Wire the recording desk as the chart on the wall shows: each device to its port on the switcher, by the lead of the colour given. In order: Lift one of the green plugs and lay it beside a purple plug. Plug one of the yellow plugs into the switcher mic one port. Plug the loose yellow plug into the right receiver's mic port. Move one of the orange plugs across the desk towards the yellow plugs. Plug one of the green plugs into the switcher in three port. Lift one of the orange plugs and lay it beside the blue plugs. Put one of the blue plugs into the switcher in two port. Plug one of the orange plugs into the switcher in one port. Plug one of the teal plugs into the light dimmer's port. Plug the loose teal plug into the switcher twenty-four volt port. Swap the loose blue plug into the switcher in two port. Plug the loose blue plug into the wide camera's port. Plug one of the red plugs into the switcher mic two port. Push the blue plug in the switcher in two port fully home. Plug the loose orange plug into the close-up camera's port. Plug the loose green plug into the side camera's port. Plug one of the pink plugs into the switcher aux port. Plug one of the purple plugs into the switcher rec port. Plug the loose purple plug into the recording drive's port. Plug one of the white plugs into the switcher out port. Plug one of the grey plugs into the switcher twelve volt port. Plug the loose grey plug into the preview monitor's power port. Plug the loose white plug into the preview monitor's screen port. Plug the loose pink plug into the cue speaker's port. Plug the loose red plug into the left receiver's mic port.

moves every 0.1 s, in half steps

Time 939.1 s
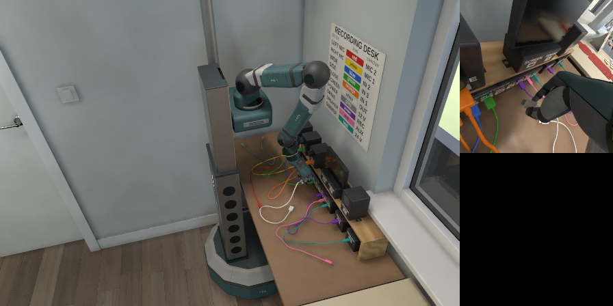C537 R559778551503597522554517418007t515533624i515563625m507545562e564641539

R478522507499526479500t502509497i502491497
R482520508499526479500t501508498i501491498
R486520507499524477500t501509497i501491497
R492522508497522477500t501508498i501492498
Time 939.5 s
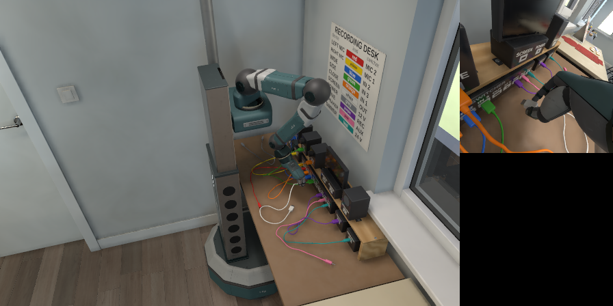C537 R556782553522596519540509409007t516533624i515563625m507545562e565656534

R498524510500520475500t501509497i501491497
R503526513500518473500t501508498i501492498
R509526514501516471500
R517530516501514467500
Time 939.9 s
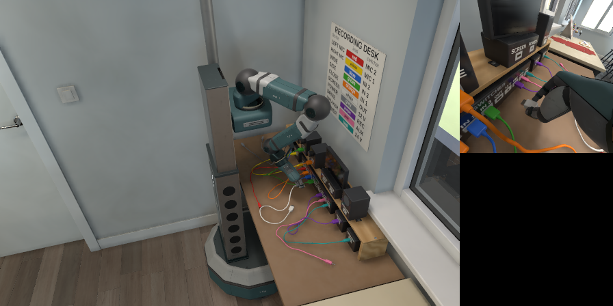C537 R557787555542589515528502404007t516533624i515563625m507545562e566673536

R525534518503512468500
R531534518504504474500t502510497i502489497m500500501
R536530515502498482500t501508498i501491498
R535520510502494490500
